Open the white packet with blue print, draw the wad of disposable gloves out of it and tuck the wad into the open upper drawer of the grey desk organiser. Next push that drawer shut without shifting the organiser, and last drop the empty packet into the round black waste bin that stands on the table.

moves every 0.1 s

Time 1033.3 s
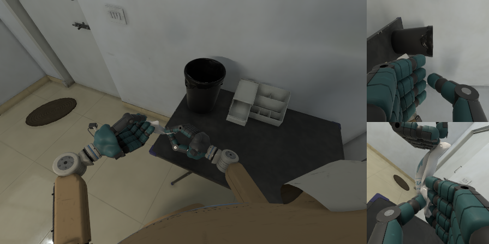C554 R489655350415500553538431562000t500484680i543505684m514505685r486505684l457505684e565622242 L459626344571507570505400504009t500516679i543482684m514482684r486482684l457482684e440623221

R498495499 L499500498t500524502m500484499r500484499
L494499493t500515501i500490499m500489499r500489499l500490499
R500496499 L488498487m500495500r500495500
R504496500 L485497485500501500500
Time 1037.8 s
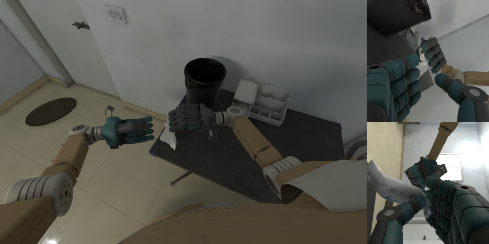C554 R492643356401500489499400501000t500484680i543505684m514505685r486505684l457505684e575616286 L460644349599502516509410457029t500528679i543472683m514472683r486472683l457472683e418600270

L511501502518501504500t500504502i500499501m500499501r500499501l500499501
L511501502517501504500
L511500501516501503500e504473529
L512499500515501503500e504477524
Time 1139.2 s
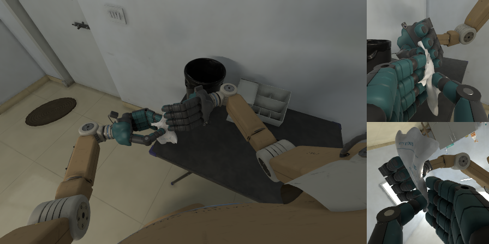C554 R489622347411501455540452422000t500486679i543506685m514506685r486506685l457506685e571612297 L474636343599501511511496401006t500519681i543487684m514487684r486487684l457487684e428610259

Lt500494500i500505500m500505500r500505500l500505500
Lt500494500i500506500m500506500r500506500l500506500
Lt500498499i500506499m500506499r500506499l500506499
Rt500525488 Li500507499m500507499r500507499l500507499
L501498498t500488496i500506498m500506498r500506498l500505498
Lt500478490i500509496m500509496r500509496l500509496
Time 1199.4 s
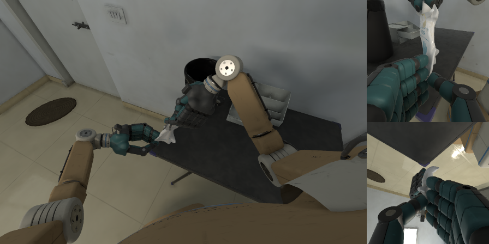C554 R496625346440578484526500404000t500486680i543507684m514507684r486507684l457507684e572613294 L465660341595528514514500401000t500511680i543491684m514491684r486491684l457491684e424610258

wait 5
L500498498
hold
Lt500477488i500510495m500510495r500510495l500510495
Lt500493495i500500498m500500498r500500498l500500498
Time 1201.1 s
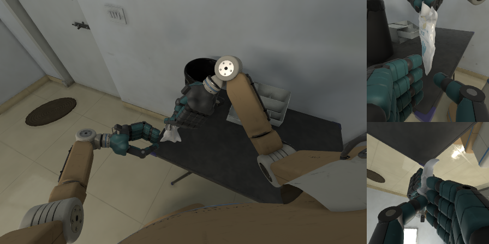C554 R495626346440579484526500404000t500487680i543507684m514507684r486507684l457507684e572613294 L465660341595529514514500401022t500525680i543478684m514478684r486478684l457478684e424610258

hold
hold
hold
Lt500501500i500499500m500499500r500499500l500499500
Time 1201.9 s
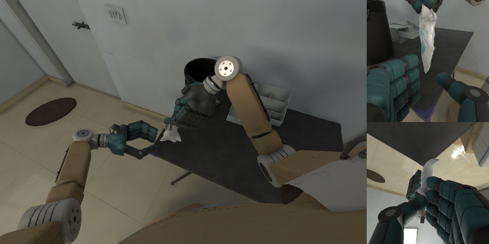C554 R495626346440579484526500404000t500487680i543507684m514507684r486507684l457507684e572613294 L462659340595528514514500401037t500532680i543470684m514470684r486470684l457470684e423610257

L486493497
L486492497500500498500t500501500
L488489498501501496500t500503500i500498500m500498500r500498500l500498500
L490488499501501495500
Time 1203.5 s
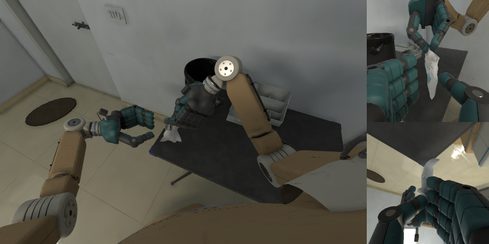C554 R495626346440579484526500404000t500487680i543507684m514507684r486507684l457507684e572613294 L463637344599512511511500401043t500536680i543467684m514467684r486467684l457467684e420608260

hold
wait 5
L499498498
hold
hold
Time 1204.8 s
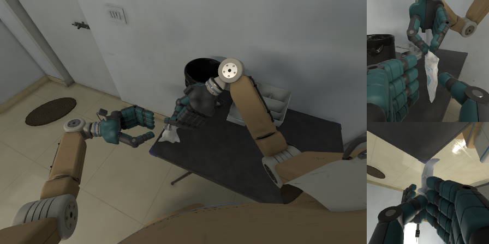C554 R495626346434573482525500403000t500487680i543507684m514507684r486507684l457507684e576613293 L463636343599510511511498401042t500536680i543468684m514468684r486468684l457468684e421609259

R501498499497501512500 L504495495498499498500
R500499499497501512500 L503495496498499498500
R499499499497500512500 L503495496498499498500
R500499498497500512500 L503495495498500499500
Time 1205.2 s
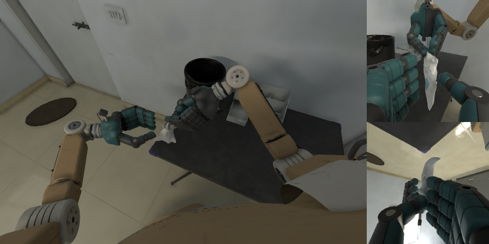C554 R495626346422559479525500403000t500487680i543507684m514507684r486507684l457507684e582612290 L465634342599508512513495401042t500536680i543468684m514468684r486468684l457468684e422610257

R500499498497501512500 L503495495498500499500
R500499498497501512500 L503495495498499498500
R499499499498501511500 L503495495498499498500
R499498499499501507500 L502496495498499498500
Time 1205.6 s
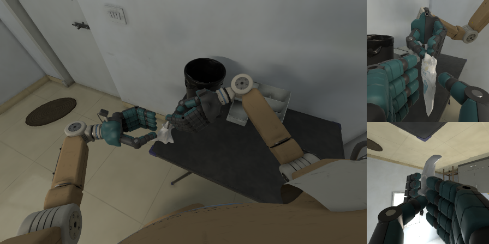C554 R495626346413545479524500403000t500487680i543507684m514507684r486507684l457507684e586612286 L466633341599507513514492401042t500536680i543468684m514468684r486468684l457468684e423612254

L502495496498499498500
L503495495498499498500
L503495496498500498500
L502497497
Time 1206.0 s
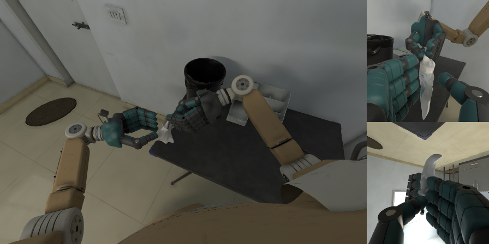C554 R495625346413544479524500403000t500487680i543507684m514507684r486507684l457507684e586612286 L467632340599505514514488402042t500536680i543468684m514468684r486468684l457468684e425613252

hold
hold
hold
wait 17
L505499499500499497500
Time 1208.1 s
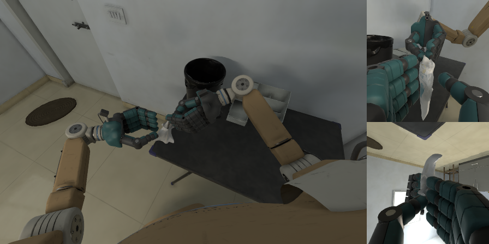C554 R495625346413544479524500403000t500487680i543507684m514507684r486507684l457507684e586612286 L468632340599504514514488402042t500536680i543468684m514468684r486468684l457468684e425613252

L510500499499499495500
L511501499498500495500
L509500500499500496500
L508499500500500497500
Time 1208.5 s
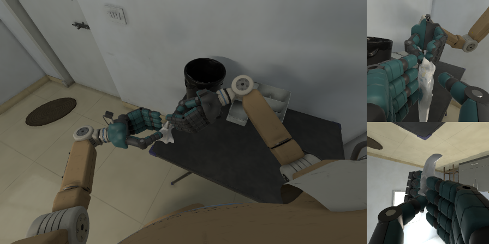C554 R495625346413544479524500403000t500487680i543507684m514507684r486507684l457507684e586612286 L472633340599497514514485402042t500536680i543468684m514468684r486468684l457468684e428613253

L509498499500500498500
L509498499
L508498499
L507498499
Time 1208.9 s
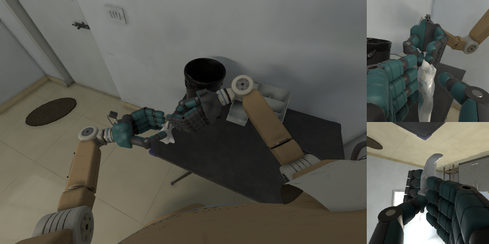C554 R495625346413544479524500403000t500487680i543507684m514507684r486507684l457507684e586612286 L476632341599496514513485402042t500536680i543468684m514468684r486468684l457468684e430614253

L506498499
L504498499
hold
hold
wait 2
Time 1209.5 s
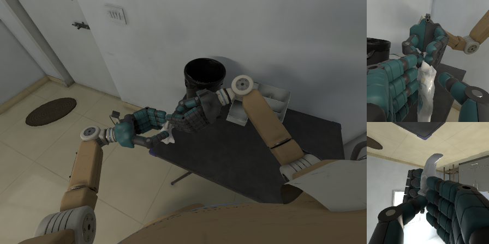C554 R495625346413544479524500403000t500487680i543507684m514507684r486507684l457507684e586612286 L478632341599496514513485402042t500536680i543468684m514468684r486468684l457468684e431614253

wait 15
Lt500498500i500502500m500502500r500502500l500502500
L499498498t500495500i500505500m500505500r500505500l500505500
Li500505500m500505500r500505500l500505500
Lt500495500i500505500m500505500r500505500l500505500
Lt500495500i500505500m500505500r500505500l500505500
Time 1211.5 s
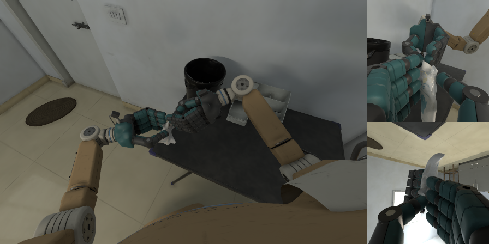C554 R495625346413544479524500403000t500487680i543507684m514507684r486507684l457507684e586612286 L478632341599496514513485402032t500531680i543473684m514473684r486473684l457473684e431614253

Lt500495500i500505500m500505500r500505500l500505500
Lt500495500i500505500m500505500r500505500l500505500
Lt500495500i500505500m500505500r500505500l500505500
Lt500495500i500505500m500505500r500505500l500505500
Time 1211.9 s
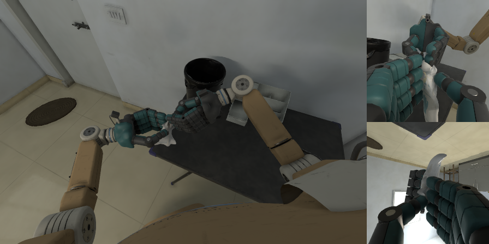C554 R495625346413544479524500403000t500487680i543507684m514507684r486507684l457507684e586612286 L478632341599496514513485402021t500526680i543479684m514479684r486479684l457479684e431614253

Lt500495500i500505500m500505500r500505500l500505500
Lt500495500i500505500m500505500r500505500l500505500
Lt500495500i500505500m500505500r500505500l500505500
Lt500495500i500505500m500505500r500505500l500505500
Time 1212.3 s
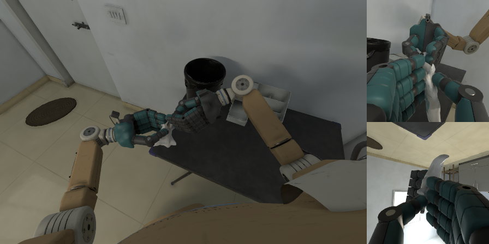C554 R495625346413544479524500403000t500487680i543507684m514507684r486507684l457507684e586612286 L478632341599496514513485402011t500522680i543485684m514485684r486485684l457485684e431614253

Lt500495500i500506500m500506500r500506500l500506500
Lt500495500i500506500m500506500r500506500l500506500
Lt500495500i500506500m500506500r500506500l500506500
Lt500495500i500506500m500506500r500506500l500506500
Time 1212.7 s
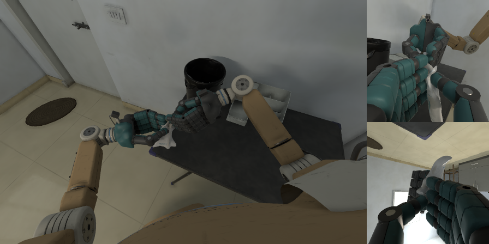C554 R495625346413544479524500403000t500487680i543507684m514507684r486507684l457507684e586612286 L478632341599496514513485402002t500518681i543491684m514491685r486490685l457491684e431614253

Lt500494499i500507499m500507499r500507499l500507499
Lt500497499i500503499m500503499r500503499l500503499
Lt500492497i500504498m500504498r500504498l500504498
Lt500491497i500505498m500505498r500505498l500505498
L499498497
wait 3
L499498497
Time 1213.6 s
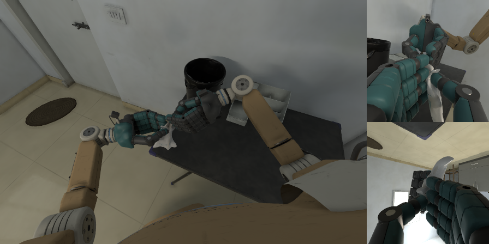C554 R495625346413544479524500403000t500487680i543507684m514507684r486507684l457507684e586612286 L477632340599496514513485402001t500519681i543492685m514492685r486492685l457492685e431614253

hold
L499499497
hold
hold
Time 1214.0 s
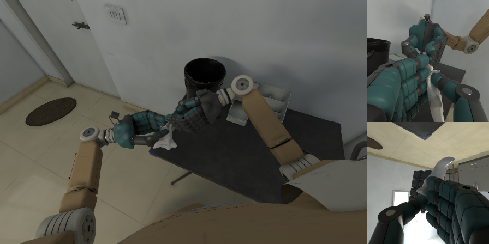C554 R494625346413544479524500403000t500487680i543507684m514507684r486507684l457507684e586612286 L477632340599496514514485402001t500519681i543492685m514492685r486492685l457492685e431614253

hold
L499498498
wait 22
L500501498
L500503499
L500504499
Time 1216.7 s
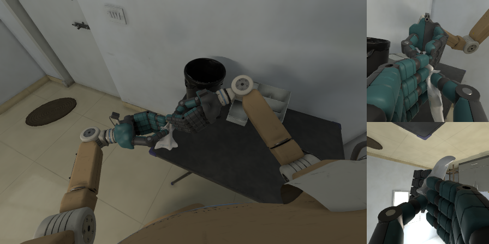C554 R495625346413544479524500403000t500487680i543507684m514507684r486507684l457507684e586612286 L477633340599496514513485402001t500519681i543492685m514492685r486492685l457492685e431614253

L499504499
hold
L499499498500500500500
hold
L499499498
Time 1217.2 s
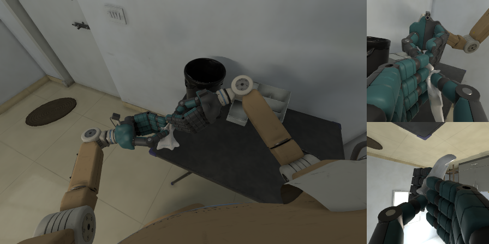C554 R494626346413544479524500403000t500487680i543507684m514507684r486507684l457507684e586612286 L478635340599496514513485402001t500519681i543492685m514492685r486492685l457492685e431614253

hold
R500498499
L499500498
L499503498
L500504499
Rt500527486 L500504499
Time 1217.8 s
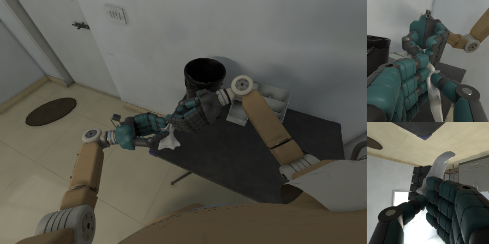C554 R494626346413544479524500403000t500487680i543507684m514507684r486507684l457507684e586613286 L478636340599496514513485402001t500519681i543492685m514492685r486492685l457492685e431613254

L500502498
L499501498
hold
hold
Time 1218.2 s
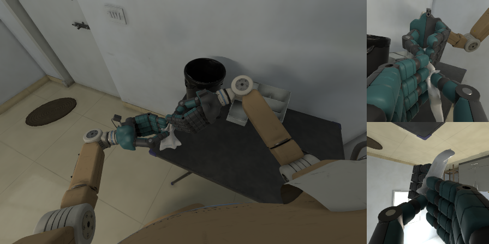C554 R494626346413544479524500403000t500487680i543507684m514507684r486507684l457507684e586613286 L478637341599495514513485402001t500519681i543492685m514492685r486492685l457492685e431613255

L499501498
L499504498
L499505498
L499504498
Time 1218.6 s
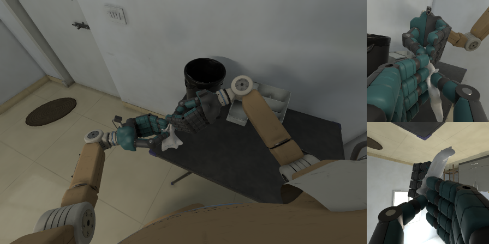C554 R494626346413544479524500403000t500487680i543507684m514507684r486507684l457507684e586613286 L478639341599495514513485402001t500519681i543492685m514492685r486492685l457492685e431613256

L499502498
hold
hold
L498498497t500489495i500506497m500506497r500506497l500506497
L498496497t500481492i500509496m500509496r500509496l500509496
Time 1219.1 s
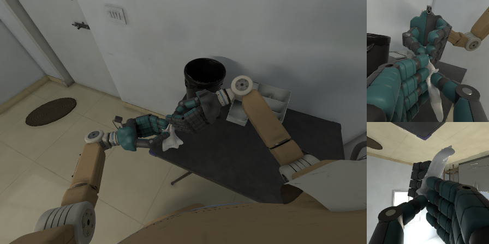C554 R494626346413544479524500403000t500487680i543507684m514507684r486507684l457507684e586613285 L478639341599495514513485402001t500519681i543492685m514492685r486492685l457492685e431613256

L498495497t500472486i500513494m500513494r500513494l500513494
L498495498t500470485i500514494m500514494r500514494l500514494
hold
hold
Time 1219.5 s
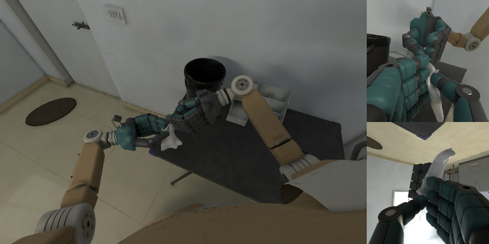C554 R494626346413544479524500403000t500487680i543507684m514507684r486507684l457507684e586613286 L478638341599496514514485402000t500518681i543492684m514492684r486492684l457492684e431613255

L499498498l500513494
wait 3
Rt500518491i500494496m500494496r500494496l500494496
Rt500501497i500507498m500507498r500507498l500507498
Rt500488500i500513499m500513499r500513499l500513499
Rt500485501i500514500m500515500r500514500l500514500
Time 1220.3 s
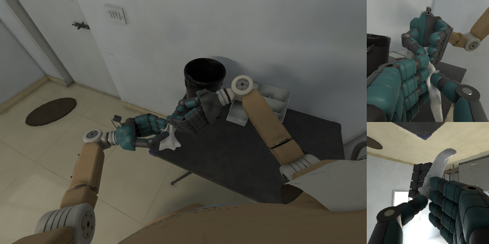C554 R495625346413544479524500403006t500484679i543516683m514516683r486516683l457516683e586612286 L477638340599496514513485402000t500518681i543492684m514492684r486492684l457492684e431613255

hold
Rt500492501m500506500
Rm500502500
Rt500499500
R499499498
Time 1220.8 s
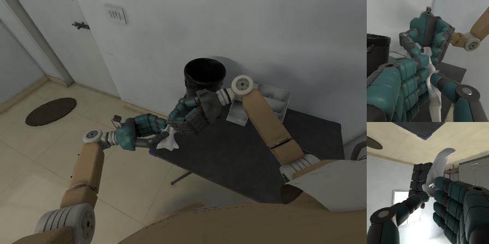C554 R495625346413544479524500403024t500474680i543523684m514523684r486523684l457523684e586612286 L477638340599496514513485402000t500518681i543492684m514492684r486492684l457492684e431613255

hold
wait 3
R500498499t500497500i500502500m500502500r500502500l500502500
R503497499t500492500i500508500m500508500r500508500l500508500
R506495500t500490500i500509500m500509500r500509500l500509500
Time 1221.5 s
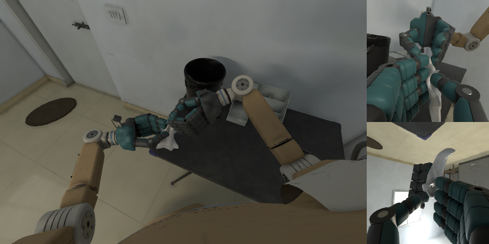C554 R495625346413544479524500403028t500472680i543526684m514526684r486526684l457526684e587612286 L478638340599496514513485402000t500518681i543492684m514492684r486492684l457492684e431613255

R509493501
R511492501500500499500i500504500m500504500r500504500l500504500
R511493501501500497500
R510493501501500495500
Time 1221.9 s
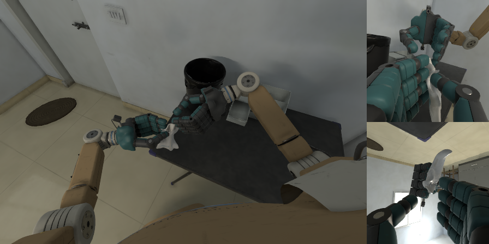C554 R500623347414546479523500403043t500464680i543533684m514533684r486533684l457533684e592609287 L477638340599496514513485402000t500518681i543492684m514492684r486492684l457492684e431613255

R509493500502500492500
R508493500503499489500
R507493499504499486500
R506493499504500484500
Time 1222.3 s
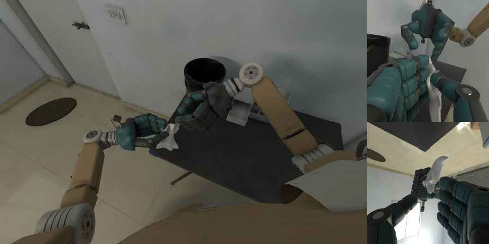C554 R504621348422560481524500403044t500464680i543533684m514533684r486533684l457533684e594606291 L477638340599496514513485402000t500518681i543492684m514492684r486492684l457492684e431613255

R504495499503500490500
R501497499501500496500
hold
hold
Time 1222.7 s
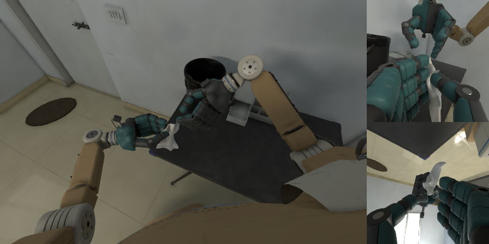C554 R505620348428567482524500403044t500464680i543533684m514533684r486533684l457533684e593606294 L477638340599496514513485402000t500518681i543492684m514492684r486492684l457492684e431613255

hold
R496500498501500498500t500503500i500497500m500497500r500497500l500497500 L499497498500500502500
R493501497501499496500i500498500m500498500r500498500l500498500 L498497498499500505500
R491501495501499496500t500509498i500496499m500496499r500496499l500496499 L497497498499500506500
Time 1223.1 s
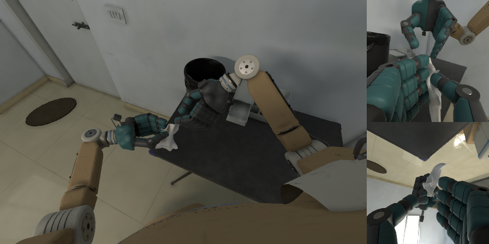C554 R503621347431570482525500403040t500465680i543531684m514531684r486531684l457531684e590607294 L477638340599501514514484402000t500518681i543492684m514492684r486492684l457492684e431614254

R491501495501499495500t500502500i500499500m500499500r500499500l500499500 L498497498499500506500
R492501496502500495500t500507498i500496499m500496499r500496499l500496499 L499497498499500506500
R492501497502500495500t500499500i500499500m500499500r500499500l500499500 L499497498500500506500
R493502496501499495500 L498497498500500506500
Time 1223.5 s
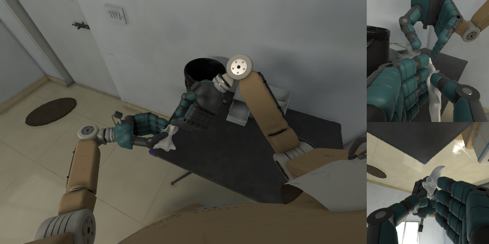C554 R500622346436575484525500403034t500470679i543529683m514529683r486529683l457529683e583610294 L477637340598510514516485402000t500518681i543492684m514492684r486492684l457492684e431615252

R492502496501499495500t500498501 L498497498499500506500
R492501496501499495500 L499497498499500505500
R491501496502500495500 L499497498499501505500
R492501496502500495500 L498497498499501506500
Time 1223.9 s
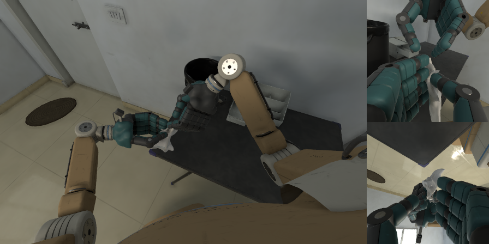C554 R497624345442580484526500403036t500468680i543529683m514529683r486529683l457529683e574612295 L476637340597519514517484403000t500518681i543492684m514492684r486492684l457492684e432615251

R492502496501499495500 L498496498500500506500
R492502496501499495500
R492501496501500495500 L500499498500500501500
R495499497501500497500
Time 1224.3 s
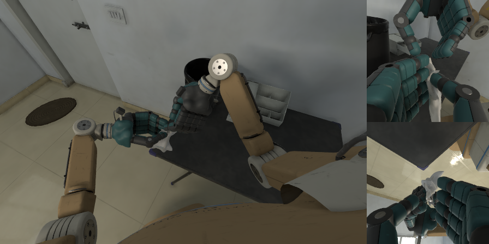C554 R494625344447584485527500404036t500468680i543529683m514529683r486529683l457529683e565614294 L476637340596524514518485403000t500518681i543492684m514492684r486492684l457492684e433615250

hold
R500499499
hold
hold
hold
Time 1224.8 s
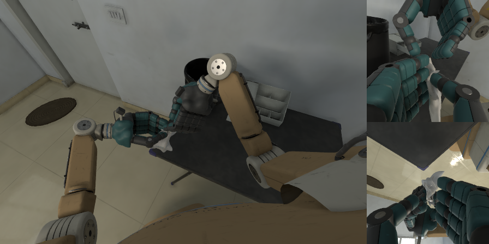C554 R494625344448584485527500404036t500468680i543529683m514529683r486529683l457529683e564615294 L476637340596523514518485403000t500518681i543492684m514492684r486492684l457492684e433615250

R498501498t500501500
R496504497t500505499i500498500m500498500r500498500l500498500
R495505497t500501500i500500501m500500501r500500501l500500501
R495505497t500506499i500498500m500498500r500498500l500498500
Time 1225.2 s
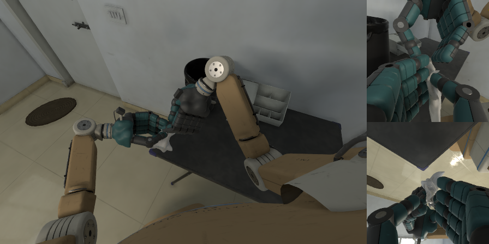C554 R492628344448584485527500404033t500470680i543528684m514528684r486528684l457528684e562615292 L476637340596523514518485403000t500518681i543492684m514492684r486492684l457492684e433615250

R496505497t500500501i500499500m500499500r500499500l500499500
R496505497
R496505497t500499500
R496505498t500499500
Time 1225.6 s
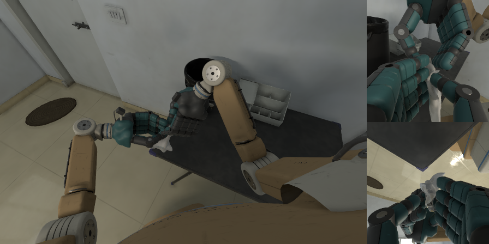C554 R491631343448584485527500404032t500470680i543528683m514528683r486528683l457528683e560617290 L476637340596523514518485403000t500518681i543492684m514492684r486492684l457492684e433615250

hold
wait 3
Rt500503500i500497500m500497500r500497500l500497500
Rt500505500i500495500m500495500r500495500l500495500
R499499498i500495500m500495500r500495500l500495500
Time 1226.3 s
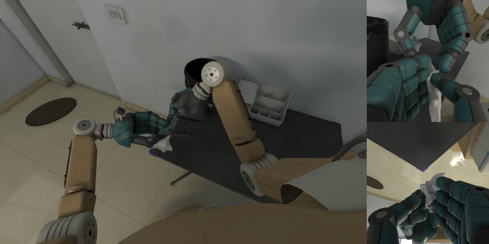C554 R490631343448584485527500404028t500471680i543525683m514525683r486525683l457525683e559617289 L476637340596523514518485403000t500518681i543492684m514492684r486492684l457492684e433615250

Rt500505500i500495500m500495500r500495500l500495500
Rt500505500i500495500m500495500r500495500l500495500
R500498499t500505500i500495500m500495500r500495500l500495500
Rt500505500i500495500m500495500r500495500l500495500
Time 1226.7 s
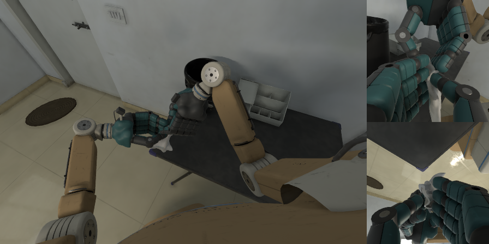C554 R490631343448584485527500404017t500476680i543519683m514519683r486519683l457519683e559617289 L476637340596523514518485403000t500518681i543492684m514492684r486492684l457492684e433615250

Rt500505500i500495500m500495500r500495500l500495500
Rt500505500i500495500m500495500r500495500l500495500
Rt500505500i500495500m500495500r500495500l500495500
Rt500505500i500495500m500495500r500495500l500495500
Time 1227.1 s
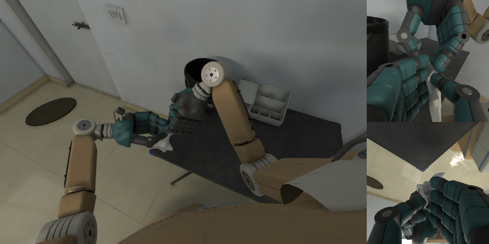C554 R490631343448584485527500404007t500481680i543514684m514514684r486514684l457514684e559617289 L476637340596523514518485403000t500518681i543492684m514492684r486492684l457492684e433615250

Rt500505500i500495500m500495500r500495500l500495500
Rt500505500i500495500m500495500r500495500l500495500
Rt500505500i500495500m500495500r500495500l500495500
Rt500505500i500495500m500495500r500495500l500495500
Rt500501500i500497500m500497500r500497500l500497500
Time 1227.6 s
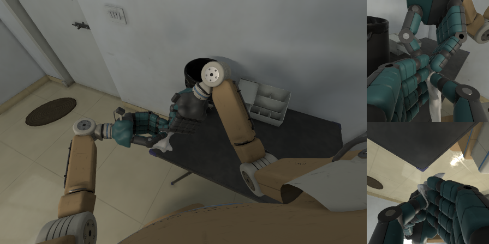C554 R490631343448584485527500404000t500485681i543508684m514508685r486508685l457508684e559617289 L476637340596523514518485403000t500518681i543492684m514492684r486492684l457492684e433615250

Rt500512495i500494498m500494498r500494498l500494498
Rt500522489i500490495m500490495r500490495l500490495
Rt500530484i500486493m500486493r500486493l500486493
Ri500487494m500487494r500487494l500487494
Rt500528485
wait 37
Lt500475488i500511495m500511495r500511495l500511495
Lt500480491i500509496m500509496r500509496l500509496
Lt500484494i500507497m500507497r500507497l500507497
Lt500487495i500506497m500506497r500506497l500506497
Lt500489496i500505498l500505498
Lt500490497m500505498r500505498
Lt500491497i500505498l500505498
hold
Lt500492497i500504498m500504498r500504498l500504498
hold
hold
R501498499
R503496500 Lt500493498
R503496500
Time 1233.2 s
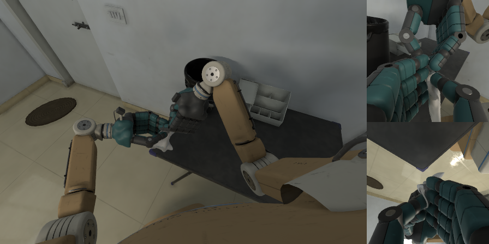C554 R491631343448584485527500404000t500486680i543507684m514507684r486507684l457507684e560617290 L476637340596523514518485403001t500518681i543491684m514491684r486491684l457491684e433615250

R503496500
hold
R501497499
hold
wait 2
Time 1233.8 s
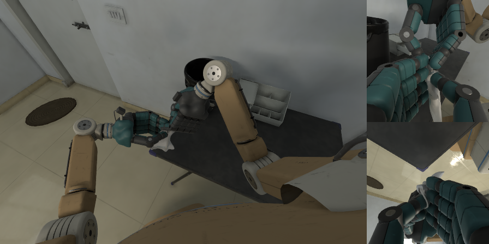C554 R492630343447584485527500404000t500486680i543507684m514507684r486507684l457507684e560617290 L476637340596523514518485403001t500518681i543491684m514491684r486491684l457491684e433615250

R502497500
R504496500
R505495500
R504495500 L498499498
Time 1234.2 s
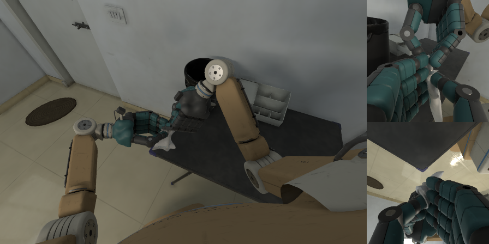C554 R493630343448584485527500404000t500486680i543507684m514507684r486507684l457507684e562616291 L476637340596523514518485403001t500519681i543491684m514491684r486491684l457491684e433615250

R503495500
hold
R501497500
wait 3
R499498499 L498502497
